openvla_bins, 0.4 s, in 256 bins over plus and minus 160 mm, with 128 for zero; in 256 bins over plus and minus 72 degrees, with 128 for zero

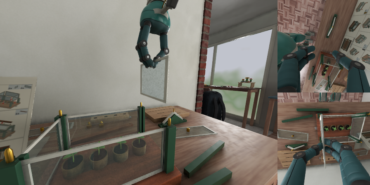R 37 -88 271, -9 99 10, -92 -4 -39, 0, tips 0 -8 144, 12 6 146, -12 6 146. L -314 -65 -5, 0 99 13, -60 -11 79, 45, tips 0 32 146, 12 -31 147, -12 -31 147. Base. Head -22 8. Camera 247, 0 -99 -14

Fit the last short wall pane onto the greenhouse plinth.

131 144 126 128 129 128 0 128 128 128 128 128 128 128 128 128 128 128 128 128 128 128 92 128 128 128 128 128 128 128 128 128 128 128 128 128 128
